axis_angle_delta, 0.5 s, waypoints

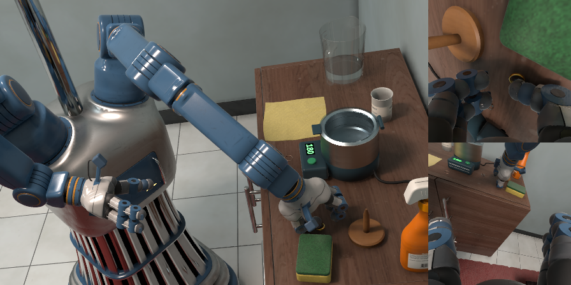R 427 -100 128, 70 64 -33, 72 -64 27, 115, tips 0 -72 116, 15 70 117, -15 70 117. L 690 160 27, 27 42 -87, -46 -73 -50, 20, tips 0 22 108, 15 -20 109, -15 -20 109. Camera 1212 -428 940, -63 43 -65, 68 71 -18

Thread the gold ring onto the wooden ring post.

right position: 0.0 0.0 0.0
left position: -0.3 0.1 0.5; rotation: -0.90 -0.37 0.24 17.1; gripper: 2.0; thumb: 0.0 0.0 0.0; index: 0.0 0.0 0.0; middle: 0.0 0.0 0.0
